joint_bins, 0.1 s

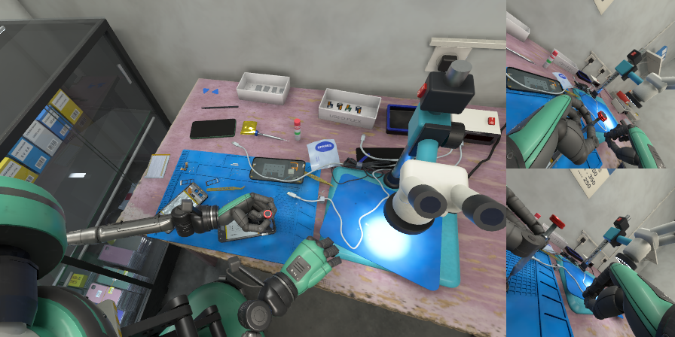R joints 24 21 -62 106 -42 -53 67, 494 46 50, 61 10 -79, 76 24 61, 0, tips 13 40 123, 21 48 125, 4 50 125, -12 51 122, -28 53 109. L joints -25 26 -6 119 133 -4 -30, 427 144 82, 51 -85 -13, -86 -52 1, 0, tips 19 -38 105, 19 -54 107, 7 -45 63, -10 -43 56, -22 -41 51. Torso joints 245. Camera 362 -77 694, 13 52 -84, 88 -45 -15

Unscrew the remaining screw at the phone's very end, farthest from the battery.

128 128 128 128 128 128 128 1 128 128 128 128 128 128 128 128 128 128 128 128 128 128 128 125 114 128 131 123 134 123 0 128 128 128 128 128 128 128 128 128 128 128 128 128 128 128 128
